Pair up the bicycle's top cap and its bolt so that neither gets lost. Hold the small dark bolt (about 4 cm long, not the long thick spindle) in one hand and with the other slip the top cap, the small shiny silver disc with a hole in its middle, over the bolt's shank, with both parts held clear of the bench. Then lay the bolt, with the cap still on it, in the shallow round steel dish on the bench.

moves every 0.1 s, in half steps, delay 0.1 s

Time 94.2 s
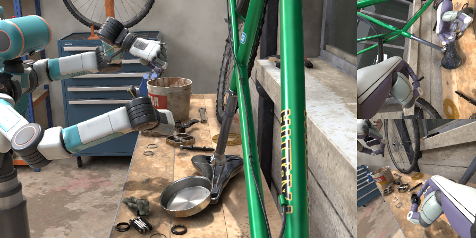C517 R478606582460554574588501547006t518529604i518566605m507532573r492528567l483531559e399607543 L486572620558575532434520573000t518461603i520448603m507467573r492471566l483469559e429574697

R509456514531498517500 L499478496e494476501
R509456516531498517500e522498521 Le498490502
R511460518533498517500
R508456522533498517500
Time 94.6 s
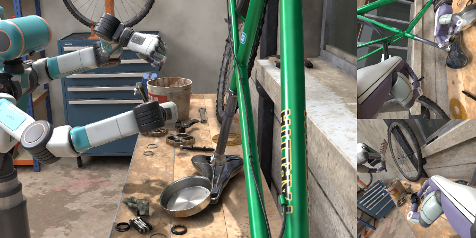C517 R480595586453529583587501549006t518529604i518566605m507532573r492528567l483531559e404606547 L486567619561572534435521573000t518461603i520448603m507467573r492471566l483469559e428568695

R505470524531498519500
R507476526529500520500
R503480525528502522500
R501484525528504524500
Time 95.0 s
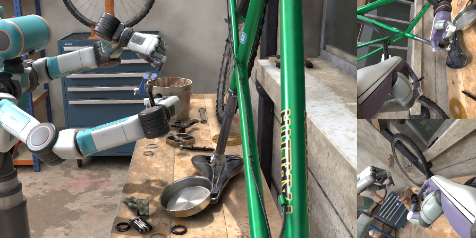C517 R481587591450501587587502550006t518529604i518566605m507532573r492528567l483531559e407609551 L486568619561572534435521573000t518461603i520448603m507467573r492471566l483469559e428568695

R503490525528504524500
R503492525528504524500e486544507
R502490529525504526500e485550511
R502492531525504526500e486556518
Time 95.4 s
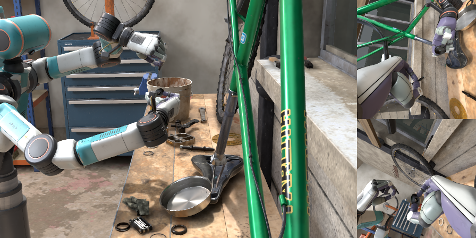C517 R482584597455474586587508548006t518529604i518566605m507532573r492528567l483531559e404617552 L486567619561572534435521573000t518461603i520448603m507467573r492471566l483469559e428568695

R502494531528506524500e484556519
R500492529528506524500e483556523
R496490530526504524500e482552519
R494490529526504524500e479546514
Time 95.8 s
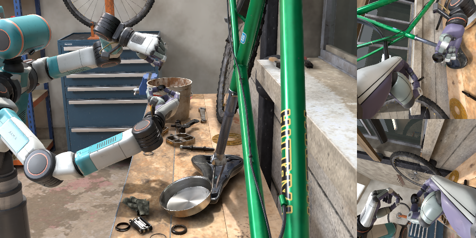C517 R483582603466450579587515547006t518529604i518566605m507532573r492528567l483531559e401629556 L486567619561572534435521573000t518461603i520448603m507467573r492471566l483469559e428568695

R494490529527504526500e478548520
R494488531527504526500e479546524
R491488533526504524500
R488488530526504524500
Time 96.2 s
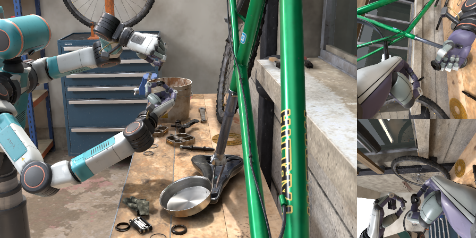C517 R482579609479430568585522548006t518529604i518566605m507532573r492528567l483531559e396640560 L486567619561572534435521573000t518461603i520448603m507467573r492471566l483469559e428568695

R487488526524504521500
R487488522523504519500
R491490516517502516500 L496498499
R492494511512502511500
